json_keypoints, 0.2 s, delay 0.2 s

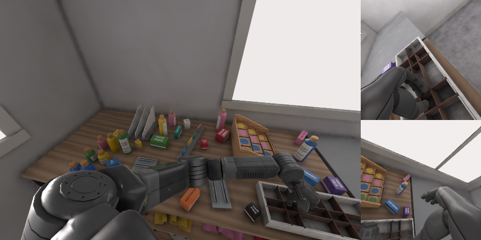R 571 -166 448, 0 0 -100, 100 0 0, 96, tips 15 -12 123, 21 106 124, 4 106 125, -13 107 122, -28 104 102. L 520 -120 63, 0 0 -100, -49 87 0, 13, tips 15 -32 124, 24 -61 125, 7 -60 124, -10 -40 66, -22 -39 59. Base. Head 42 36. Camera 65 57 643, 59 54 -60, 67 -74 -1
{"right": {"points": [571.2, -166.8, 567.5, 513.3, -166.4, 447.5, 629.3, -166.4, 447.5], "thumb": [14.9, -12.0, 123.1], "index": [21.1, 105.6, 124.2], "middle": [3.9, 106.3, 125.3], "ring": [-12.5, 106.7, 121.6], "little": [-28.1, 104.3, 102.2]}, "left": {"points": [520.3, -119.7, 182.7, 512.1, -105.3, 62.7, 528.5, -134.3, 62.8], "thumb": [14.7, -32.3, 124.0], "index": [23.8, -60.9, 124.7], "middle": [6.7, -60.3, 124.2], "ring": [-9.9, -40.0, 66.0], "little": [-21.6, -39.3, 59.3]}, "base": [0.0, 0.0, 0.000], "head": [0.732, 0.630]}

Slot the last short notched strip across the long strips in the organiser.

{"right": {"points": [571.6, -166.5, 567.5, 513.6, -166.2, 447.5, 629.6, -166.2, 447.5]}, "left": {"points": [520.6, -119.2, 186.5, 511.6, -104.1, 66.6, 528.4, -133.7, 66.4], "thumb": [14.7, -32.4, 124.0], "index": [23.8, -61.1, 125.8], "middle": [5.9, -61.0, 124.9], "ring": [-9.9, -40.0, 65.9], "little": [-21.0, -39.3, 58.6]}}
